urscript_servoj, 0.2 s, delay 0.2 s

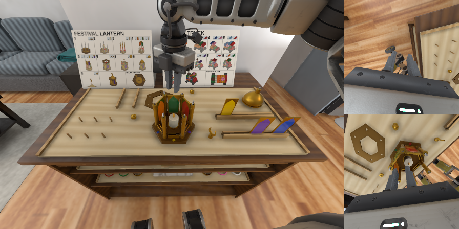R joints 110 22 -100 85 -72 88 -70, 473 -72 191, 0 1 -100, -75 -67 -1, 20. L joints 111 96 -90 119 -81 110 -101, 292 425 194, 0 0 -100, 81 -58 0, 30. Torso joints 353. Base. Head -9 46. Camera 120 -12 428, 69 -11 -72, -16 -99 0
servoj([1.9136, 0.3905, -1.7510, 1.4922, -1.2513, 1.5432, -1.2289]) # right
rq_move(208) # right
servoj([1.9415, 1.6810, -1.5638, 2.0833, -1.4141, 1.9135, -1.7620]) # left
rq_move(186) # left
set_torso([0.353])
set_base([0.000, 0.000, 0.0000])
set_head([-0.1578, 0.8003])

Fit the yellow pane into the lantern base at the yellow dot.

servoj([1.9540, 0.6528, -1.8227, 1.6319, -1.2676, 1.5414, -1.0091]) # right
servoj([1.9408, 1.6817, -1.5645, 2.0844, -1.4152, 1.9126, -1.7618]) # left
